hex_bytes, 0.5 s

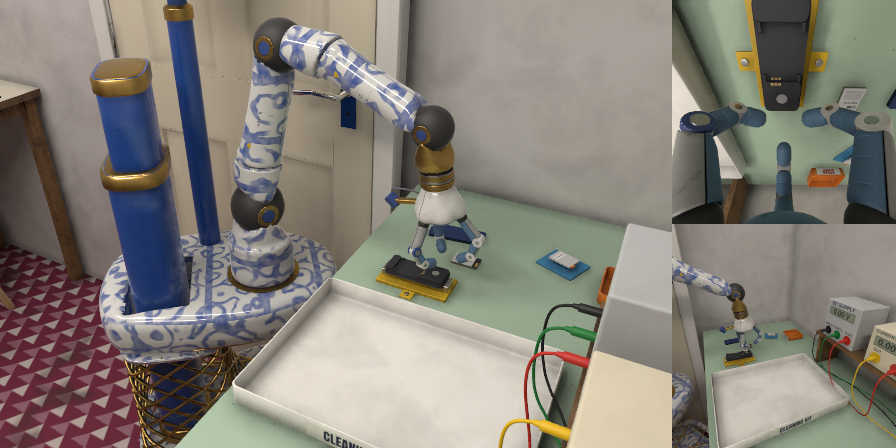R 193 631 908, 16 98 -9, 84 -9 53, 43, tips 0 -30 133, 26 15 133, -25 15 133. Base. Camera 698, 0 52 85, 100 1 0

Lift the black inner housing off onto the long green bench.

8057ED83E8008008009F98007B082C85882F8507AE833852800800800
